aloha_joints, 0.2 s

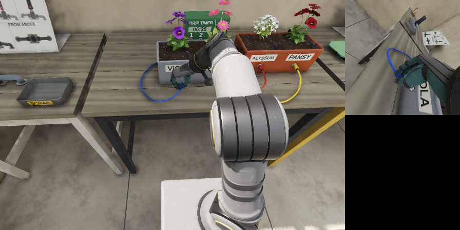R joints -54 14 -61 101 54 66 -103, 480 100 901, 16 -4 -99, 27 96 1, 9, tips 13 29 104, 21 51 106, 6 50 105. Torso joints 379. Base. Head -3 53. Camera 13 155 1342, 60 -3 -80, -5 -100 0
[-0.947, 0.251, -1.071, 1.763, 0.942, 1.146, -1.799, 0.12, 0.013, 0.029, 0.104, 0.021, 0.051, 0.106, 0.006, 0.050, 0.105, 0.379, 0.000, 0.000, 0.000, -0.050, 0.932]

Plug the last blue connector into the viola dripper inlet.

[-0.787, 0.388, -0.985, 1.644, 1.029, 1.337, -1.994, 0.00, 0.014, 0.048, 0.097, 0.018, 0.040, 0.102, 0.005, 0.040, 0.100, 0.379, 0.000, 0.000, 0.000, -0.050, 0.931]
